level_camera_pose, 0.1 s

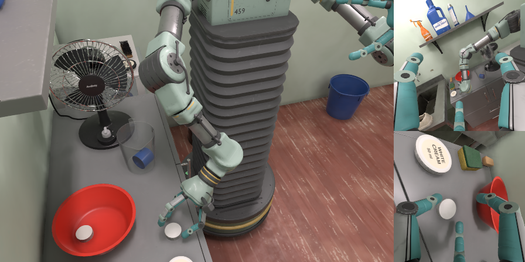R -76 787 463, -62 62 -48, -77 -39 50, 75, tips 0 -46 147, 39 22 147, -39 23 147. L 348 306 680, -99 7 -9, -10 -9 99, 142, tips 0 82 147, 71 -41 147, -71 -41 147. Camera 842, -1 69 73, 100 1 0
R481697366438562452423461550075t500500500i500500500m500500500 L587577420401507491490491599142t500500500i500500500m500500500

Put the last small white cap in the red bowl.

R480700365438562452423461550068t500502500i498499500m502499500
